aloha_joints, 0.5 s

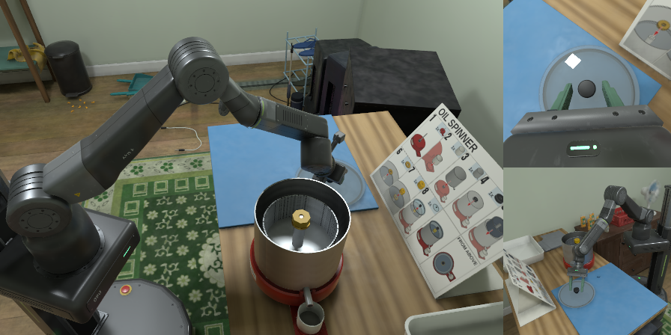R joints -38 64 57 38 32 119, 627 478 876, 19 57 -80, 95 -32 0, 56. Torso joints 505. Base. Camera 649 -356 1688, -22 68 -70, 95 31 -1
[-0.670, 1.123, 0.991, 0.661, 0.567, 2.081, 0.51, 0.505, 0.000, 0.000, 0.000]

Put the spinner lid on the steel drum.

[-0.667, 1.129, 0.988, 0.679, 0.567, 2.066, 0.15, 0.505, 0.000, 0.000, 0.000]
